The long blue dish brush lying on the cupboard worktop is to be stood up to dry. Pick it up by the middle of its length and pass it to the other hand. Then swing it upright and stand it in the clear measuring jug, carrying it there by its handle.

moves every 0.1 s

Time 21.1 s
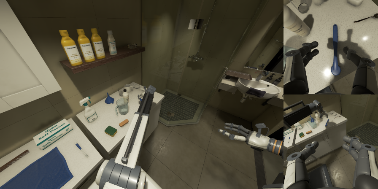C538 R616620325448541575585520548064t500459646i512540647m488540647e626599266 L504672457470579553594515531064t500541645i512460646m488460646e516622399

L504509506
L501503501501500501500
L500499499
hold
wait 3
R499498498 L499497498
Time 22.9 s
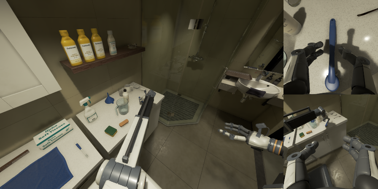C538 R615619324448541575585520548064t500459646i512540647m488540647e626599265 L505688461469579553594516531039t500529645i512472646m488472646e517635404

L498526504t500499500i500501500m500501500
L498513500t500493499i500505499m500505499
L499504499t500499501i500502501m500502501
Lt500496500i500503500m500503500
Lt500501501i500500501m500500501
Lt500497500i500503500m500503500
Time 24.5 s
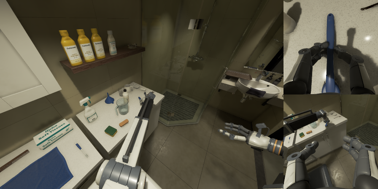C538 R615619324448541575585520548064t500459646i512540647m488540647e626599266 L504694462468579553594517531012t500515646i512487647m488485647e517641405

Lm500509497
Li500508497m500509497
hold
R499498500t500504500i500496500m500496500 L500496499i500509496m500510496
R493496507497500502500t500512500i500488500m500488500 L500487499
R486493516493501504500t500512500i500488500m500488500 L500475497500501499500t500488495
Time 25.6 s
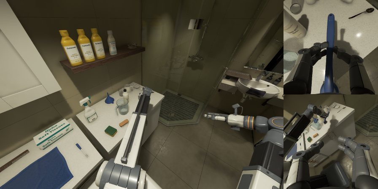C539 R601614343442551563581547536034t500475645i512526646m488526646e620590285 L504670450485580558599508515010t500513645i512486646m488486646e510623392

R459489537484502510500t500499500i500499500m500499500 L492455463501516491500
R458491536484502510500 L491456462501516491500
R457492535484502510500t500492502 L491458462501516491500
R456494534484502510500t500497501 L491461461501517490500
R454495533484502510500 L491463461501517490500
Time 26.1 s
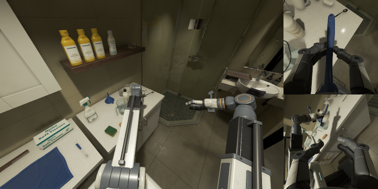C539 R578611362434557549572568517035t500473645i512525646m488525646e608583309 L501649430515579560599491486010t500513645i512486646m488486646e492606371

R454496531485502510500 L491467461501518490500
R453497530485502510500 L491470461500518491500
R453499529485502510500 L491472461500517491500
R452500529485501509500 L491473461500517490500
R452502528486501509500 L492475461501517490500
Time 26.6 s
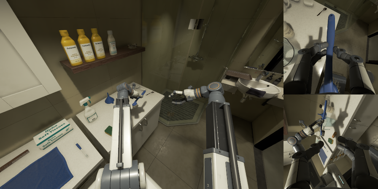C539 R557611376427558537561579496035t500473645i512525647m488525647e593582331 L498636413542574553589478461010t500513645i512486646m488486646e475597356

R451502526486502509500 L491477461501518490500
R451503525486502509500 L491479461501518490500
R451503524487502509500 L491480462500518490500
R452504523488502508500 L492482464500517491500
R456504520488501507500 L493484466500515492500
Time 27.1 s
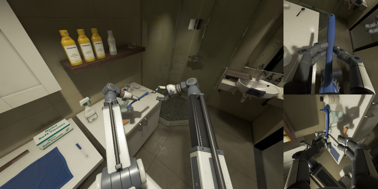C539 R531613389419554525548584475035t500473645i512525647m488525647e576585349 L494625393567563538569466436010t500513645i512486646m488486646e461594347

R465504515491501506500 L494487472500512493500
R475503510494501505500 L496491480499509495500
R487501504 L498495489
R496499501499500501500 L499498496499502499500
hold
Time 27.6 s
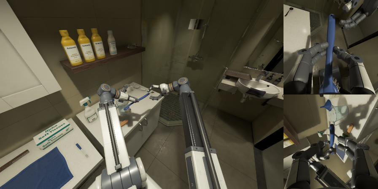C539 R520614394416551520542584465035t500473645i512525647m488525647e568588357 L493621385576558529557462427010t500513645i512486646m488486646e455594344

hold
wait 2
R502499498 L501499498
R502498498
hold
L501499499
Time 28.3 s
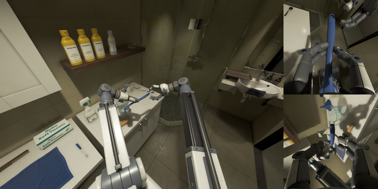C539 R520614394416551520542584466035t500473645i512525647m488525647e568588357 L493622384576558529557461427010t500513645i512486646m488486646e455594344

hold
hold
R495504499498502499500t500502500i500499500m500499500
R488510500497503499500t500507498i500495499m500495499
R482514502497503499500t500502500i500498500m500498500
R481514503498502499500t500507499i500494499m500494499
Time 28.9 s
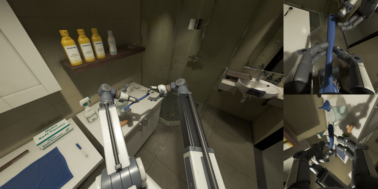C539 R516618394417552521542582462029t500477644i512523646m488523646e564590357 L493622385576558529557461427010t500513645i512486646m488486646e455594344

R483512503t500499500i500500501m500500501
R486508502t500507498i500494499m500494499
R493504501t500500501i500499501m500499501
Rt500504499i500496499m500496499
Rt500498502i500501501m500501501
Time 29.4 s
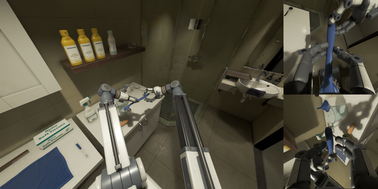C539 R510622396418553521542582460021t500481645i512519646m488519646e559594358 L493622385576558529557461427010t500513645i512486646m488486646e455594344

Rt500502501i500497500m500497500
Rt500502501i500496500m500496500
Rt500504500i500495500m500495500
Rt500505500i500495500m500495500
Ri500496500m500496500
Rt500499500i500495500m500495500 Lt500486495i500513495
Rt500505498i500496499m500497499
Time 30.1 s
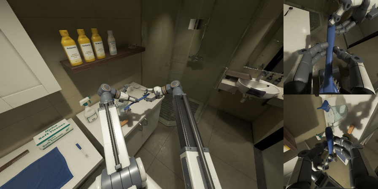C539 R510622396418553521542582460013t500484646i512514647m488514647e559594358 L493622385576558529557461427010t500513645i512486646m488486646e455594344

Rt500514494i500491496m500491496
Rt500523489i500486493m500485493
Rt500523488i500484492m500484492
Ri500483492m500483492
Rt500522489
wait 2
Lt500493497i500507497m500507497
Lt500499500i500501500m500501500
Lt500502500i500498500m500499500
Lt500503500i500497500m500498500
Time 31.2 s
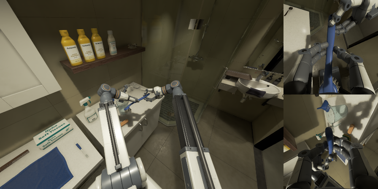C539 R510622396418553521542582461009t500486645i512512646m488513646e559594358 L493622385576558529557461427013t500514646i512486647m488484647e455594344

Lt500504500i500496500m500497500
Lt500509500i500492500m500492499
Lm500491499
hold
Lm500499500
